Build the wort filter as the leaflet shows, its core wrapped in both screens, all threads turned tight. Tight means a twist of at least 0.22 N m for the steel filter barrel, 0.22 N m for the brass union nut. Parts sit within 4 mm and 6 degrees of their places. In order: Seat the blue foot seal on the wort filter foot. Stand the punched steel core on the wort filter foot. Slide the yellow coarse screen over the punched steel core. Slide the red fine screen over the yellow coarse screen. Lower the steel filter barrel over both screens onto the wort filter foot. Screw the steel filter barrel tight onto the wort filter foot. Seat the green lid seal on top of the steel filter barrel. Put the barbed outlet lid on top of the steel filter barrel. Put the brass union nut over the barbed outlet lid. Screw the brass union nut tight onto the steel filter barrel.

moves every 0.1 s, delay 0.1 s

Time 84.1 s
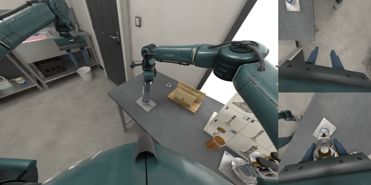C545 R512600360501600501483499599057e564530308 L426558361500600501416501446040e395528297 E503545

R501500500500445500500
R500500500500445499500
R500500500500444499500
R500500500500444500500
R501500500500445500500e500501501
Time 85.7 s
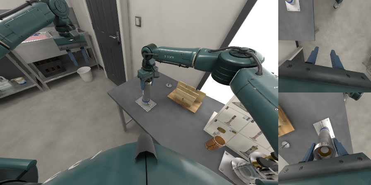C545 R511600360500600501417501445053e566534308 L426558361500600501416501446040e395528297 E503545

R500500500500552500500
R500500500500554500500e497493500
R500500500500556500500
R499500500500556501500
R499500500500555501500
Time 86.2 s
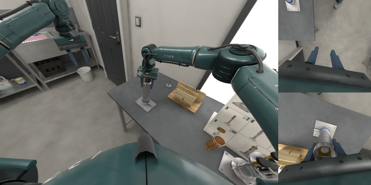C545 R512600360501600501408500540050e565532308 L426558361500600501416501446040e395528297 E503545

R499500500500555501500
R499499500501556501500
R499499500501556501500
R498499501501555501500
R498499501501555501500
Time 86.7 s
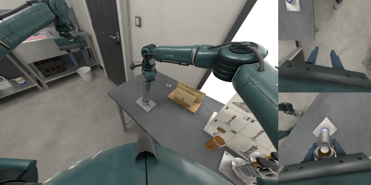C545 R512600360501600500498500600050e564530308 L426558361500600501416501446040e394528297 E503545

R498499501501555501500
R498499501501555501500e498492499
R498499501501556501500
R498499501502556501500
R498499502502555501500
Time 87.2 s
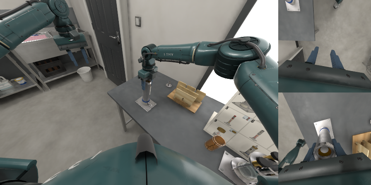C545 R512600360500600500586500551050e563527308 L426558361500600501416501446040e394528297 E503545

R498499502501555500500
R498498502501555500500
R498498502501555500500
R498498502501556500500e495490498
R499498502501556500500
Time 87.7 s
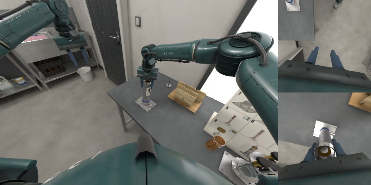C545 R512600360500600500592500461050e562526307 L426558361500600501416501446040e394528297 E503545

R498498502501555500500
R498498502501555500500
R498498501501555500500
R498498501501555501500
R498498501501555501500
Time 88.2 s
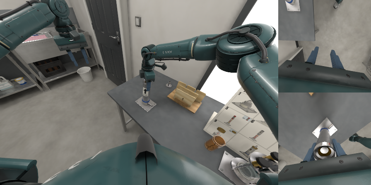C545 R512600360500600500513500401050e560522307 L426558361500600501416501446040e394528297 E503545

R498498501501547500510
R498498501501509500508
R500499501501468500500
R501500500500448500500
R502500500500445499500e504503500
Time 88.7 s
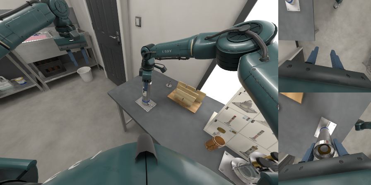C545 R511600360500600501508501400058e560522307 L426558361500600501416501446040e394528297 E503545

R501500500500445499500
R500500500500444500500
R500501500500444500500
R500501500500445500500
R500500500500445500500
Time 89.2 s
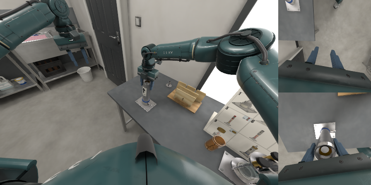C545 R511600360500600501590500457058e562525307 L426558361500600501416501446040e394528297 E503545

R501500500500445499500
R501500500501445499500
R500500500500445500500
R500500500500444500500
R500500500500444499500
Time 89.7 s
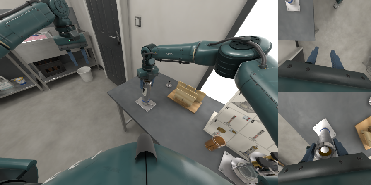C545 R512600360500600501583499556058e564528308 L426558361500600501416501446040e395528297 E503545

R500500500500445499500e501503500
R500500500500445500500
R500500500500444500500
R500501500500444499500
R500500500500445499500
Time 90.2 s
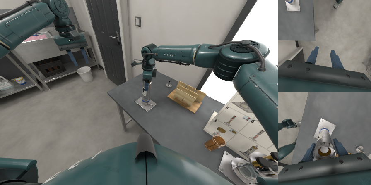C545 R511600360500600501493499600058e564531308 L426558361500600501416501446040e394528297 E503545

R500500500500445500500
R500500500499445500500e500502500
R501500500500445499500
R500500500500444499500
R500501500500444500500
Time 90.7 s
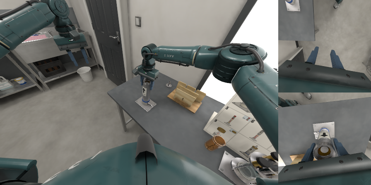C545 R512600360501600501410500544058e565532308 L426558361500600501416501446040e395528297 E503545

R500500500500445500500
R501500500500445499500
R500500500500445499500
R499500500500449500500
R500500500500468500500
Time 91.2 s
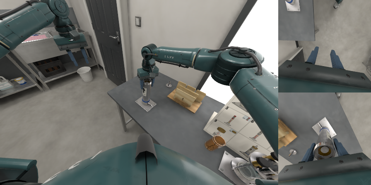C545 R512600360500600501415501447058e566535308 L426558361500600501416501446040e395528297 E503545

hold
hold
R500500500500500500500
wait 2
R500500500500523500485
R500500500500546500500e498495500
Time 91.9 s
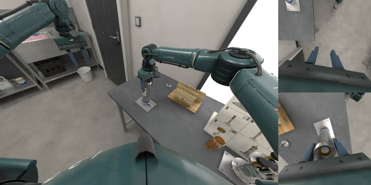C545 R512600360500600501414501450053e566535308 L426558361500600501416501446040e395528297 E503545

R499500500500554500500
R500500500500555500500
R500499500500556500500
R499499500500556500500
R499499501500555501500
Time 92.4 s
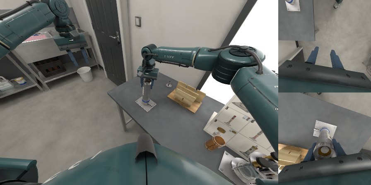C545 R512600360501600501408500539050e565533308 L426558361500600501416501446040e394528297 E503545

R499499501501555501500e499492499
R499499501501556501500
R499499501501556501500
R499499501501555501500
R499499501501555501500
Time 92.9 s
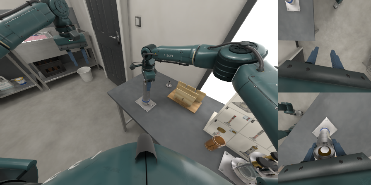C545 R512600360501600500498500600050e564530308 L426558361500600501416501446040e394528297 E503545

R499499501501556501500
R499499501501556501500
R499498501501555501500
R498498501501555501500
R498498501502555501500e498491499
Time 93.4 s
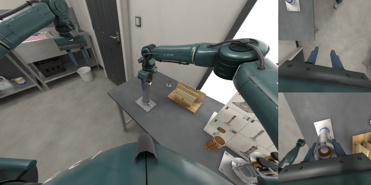C545 R512600360501600500580500561050e564529308 L426558361500600501416501446040e394528297 E503545

R498498501502556500500
R499498501501556500500
R499498501501555500500
R498498501501555500500
R498498501501556500500
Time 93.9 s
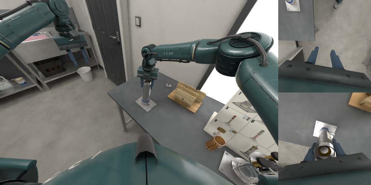C545 R512600360500600500592500462050e562526307 L426558361500600501416501446040e395528297 E503545

R498498501501556500500e495489497
R498498501501555500500
R498497501501555500500
R498497501501555500500
R498497501501555500500
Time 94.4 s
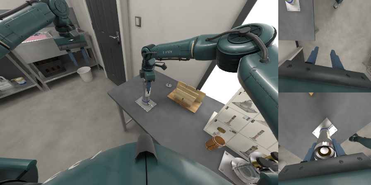C545 R512600360500600500513500401050e560522307 L426558361500600501416501446040e394528297 E503545

R498497501501548500510
R498497501501514500508
R498497501501476500500
R501500500500455499500
R501501500500447499500
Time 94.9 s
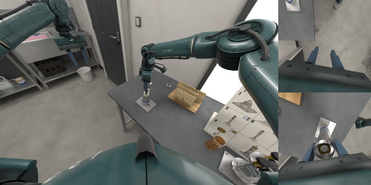C545 R511599360500600501499501400058e559521307 L426558361500600501416501446040e395528297 E503545

R500501500500445500500
R500501500500445500500
R501501500500445499500
R501500500501445499500
R500500500500445500500e503503500
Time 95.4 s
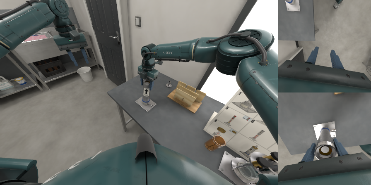C545 R512600360500600501586500449058e562525307 L426558361500600501416501446040e395528297 E503545

R500500499500444500500
R500500500500444499500
R500500500500445499500
R500500500500445499500
R501500500500444500500
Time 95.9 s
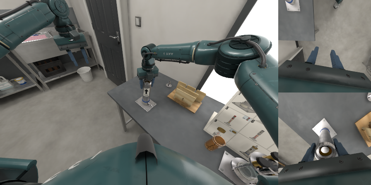C545 R511600360501600501587499548058e563528308 L426558361500600501416501446040e395528297 E503545

R501500500500444500500
R500500500500445500500
R499501500500445499500
R500501500500445499500
R500500500500445500500e502502500
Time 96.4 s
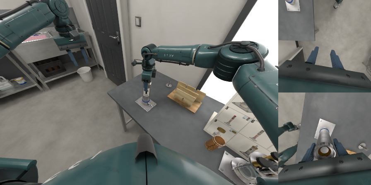C545 R511600360501600501512499599058e564530308 L426558361500600501416501446040e395528297 E503545

R501500500500445500500
R500500500500449499500
R500500500500459499485
R500500500500488500500
R500500500500518500500
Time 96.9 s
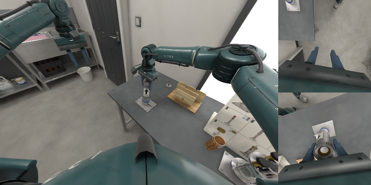C545 R512600360501600501433500574051e565532308 L426558361500600501416501446040e395528297 E503545

R499500501500539501500
R499500501500551501500
R499500501501555501500e498494500
R499500501501556501500
R499499501501556501500
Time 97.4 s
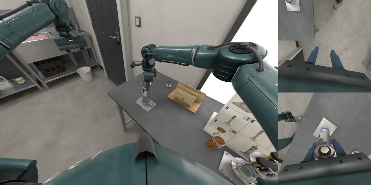C545 R512600360501600500518500598050e564530308 L426558361500600501416501446040e394528297 E503545

R499499501501556501500
R499499501501555501500
R499499501501555501500e498491499
R499499501501555500500
R499499501501556500500
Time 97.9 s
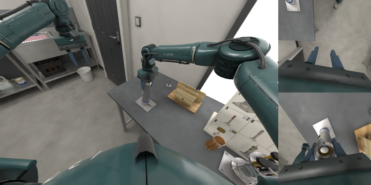C545 R512600360500600500590500543050e563528308 L426558361500600501416501446040e394528297 E503545

R499499501501556500500
R499499501501555500500
R498499501501555500500
R498499501501555500500
R498498501501556500500
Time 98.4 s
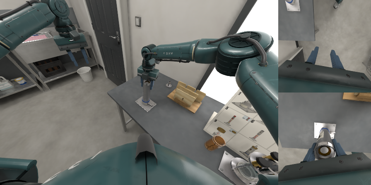C545 R512600360501600500583500444051e562525307 L426558361500600501416501446040e394528297 E503545

R497499500501556501500
R497499500501547501500e495491498
R499499502501536502500
R499499501501521502504
hold
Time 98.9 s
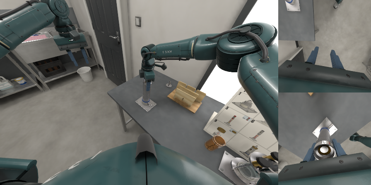C545 R512600360501600500518500402051e560522307 L426558361500600501416501446040e395528297 E503545

hold
R500499501501501500500
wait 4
R501499502
R501498502
hold
hold
R501498502501517500500
R501498502501533500500
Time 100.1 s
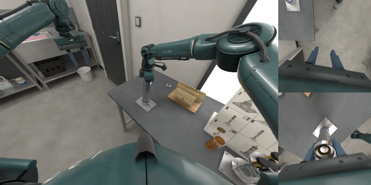C545 R512600360501600500511500401051e560522307 L426558361500600501416501446040e395528297 E503545

R499498502501539501500
R500498501501537501500
R499499501501525501500
hold
R500499501501502500500
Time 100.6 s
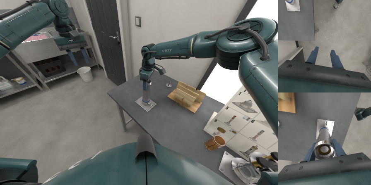C545 R512600360500600500457500410050e558520306 L426558361500600501416501446040e395528297 E503545

hold
R500499501501501499510
R501499501501501499508
R501500500500498500500
R501501500499485500500
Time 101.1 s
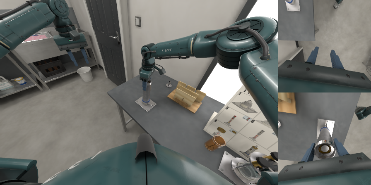C545 R512599360500600501458501409058e558519306 L426558361500600501416501446040e395528297 E503545

R501501500500470500500
R500501499500457500500
R500501499500449499500
R500500500500446499500
R500500500500446500500
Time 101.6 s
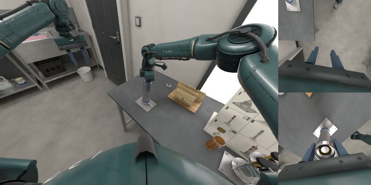C545 R512600360501600501526500403058e560522307 L426558361500600501416501446040e395528297 E503545

R501500500500453500500
R501500500500465500485
R500500500500492500500
R499500500500520500500
R498500500500540500500e494493499
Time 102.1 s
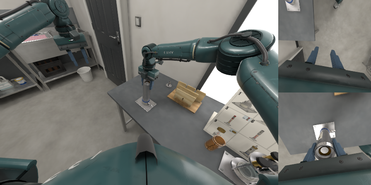C545 R512599360501600500571500429050e562525307 L426558361500600501416501446040e394528297 E503545

R498500500500550500500
R497500500500547500500
R499500502500538500500
R499499502500523500500
R499499502500510500500
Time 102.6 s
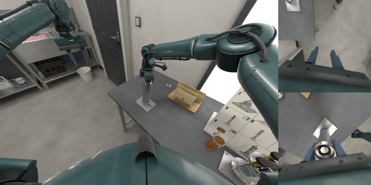C545 R512600360501600500505500400051e560522307 L426558361500600501416501446040e394528297 E503545

hold
hold
R500499502501516500500
R500499502501532501500
R499499502501539501504
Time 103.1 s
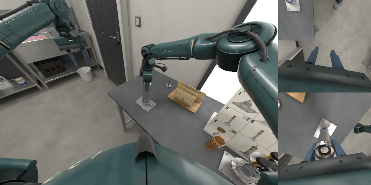C545 R512600360501600500488500401050e559521307 L426558361500600501416501446040e394528297 E503545

R500499502501535500510
R500499502501505500507
R501500500500471500500
R501501499500452500500
R500501500500446500500
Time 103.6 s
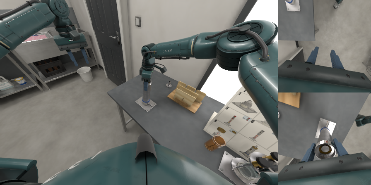C545 R512599360500600500483500401058e559521306 L426558361500600501416501446040e395528297 E503545

R500501500500445499500
R501500500500446499500
R500500499500448500500
R500500500500457500486
R500500500500487500500
